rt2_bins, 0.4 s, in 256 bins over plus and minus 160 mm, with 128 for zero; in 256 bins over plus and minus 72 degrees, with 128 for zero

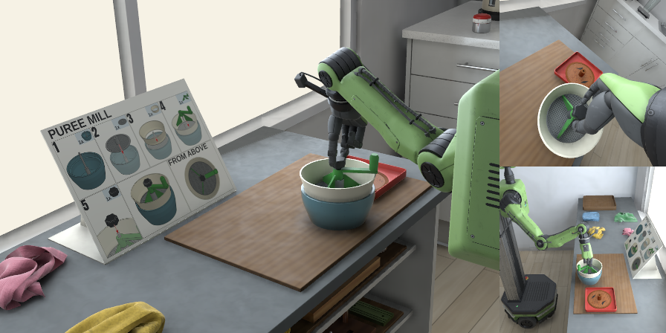R 584 -416 153, 3 24 -97, 14 -96 -24, 26, tips 15 18 124, 16 75 125, 7 43 71, -10 41 62. Base. Camera -189 808 764, 59 -70 -40, -78 -62 -5

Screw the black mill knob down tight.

0 129 129 128 125 152 203 184 128 128 128 128 128 128 128 128 129 128 128 129 128 128 128
